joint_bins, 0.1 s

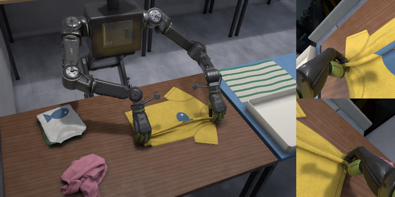R joints 78 16 -93 79 -135 68 -107, 587 -14 20, -3 1 -100, 100 1 -3, 3, tips 16 41 122, 21 59 124, 4 60 124, -12 57 122, -28 59 109. L joints 38 47 -31 86 44 -68 20, 574 362 19, -3 0 -100, -100 -2 3, 4, tips 16 -40 123, 21 -58 125, 4 -60 125, -12 -56 122, -28 -58 110. Torso joints 335. Base. Camera 1447 -396 1138, -67 30 -68, 36 93 6

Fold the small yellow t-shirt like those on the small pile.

129 129 129 129 129 129 128 0 128 128 128 128 128 128 128 127 128 128 128 128 128 128 128 129 129 128 129 129 126 128 0 128 128 128 128 128 128 128 128 128 128 129 128 128 128 128 128 128 128 128
